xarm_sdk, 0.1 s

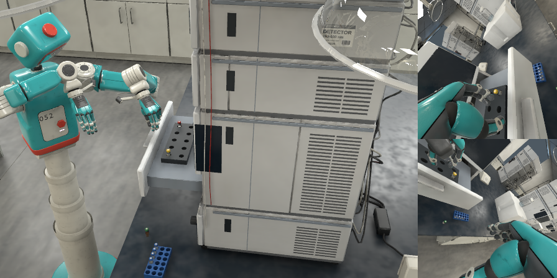R 322 42 384, 0 0 -100, 100 0 0, 63, tips 10 -8 81, 14 69 82, 3 70 83, -8 70 80, -19 69 68. L 397 211 351, 14 5 -99, -99 3 -13, 23, tips 10 -14 82, 15 -47 82, 4 -47 83, -6 -27 43, -14 -25 39. Camera 1469 -341 1147, -66 47 -58, 59 81 -1
right.set_servo_cartesian([321.6, 41.7, 384.4, -179.8, 0.1, 90.1])
right.set_gripper_position(850)
right.move_thumb(9.8, -7.6, 81.3)
right.move_index(13.9, 69.4, 82.1)
right.move_middle(2.6, 69.8, 82.7)
right.move_ring(-8.3, 70.1, 80.3)
right.move_little(-18.6, 68.6, 67.6)
left.set_servo_cartesian([397.3, 210.8, 351.0, -172.2, 2.8, -91.4])
left.set_gripper_position(314)
left.move_thumb(9.8, -14.0, 82.1)
left.move_index(15.2, -47.3, 82.4)
left.move_middle(4.0, -47.4, 82.6)
left.move_ring(-6.5, -26.6, 43.4)
left.move_little(-13.7, -25.2, 39.1)

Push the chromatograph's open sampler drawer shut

right.set_servo_cartesian([321.7, 41.6, 384.4, -179.9, 0.1, 90.1])
left.set_servo_cartesian([341.9, 205.3, 348.4, -171.9, 4.1, -87.4])
left.set_gripper_position(313)
left.move_thumb(9.9, -13.2, 82.0)
left.move_ring(-6.6, -26.7, 43.2)
left.move_little(-13.5, -25.2, 39.1)
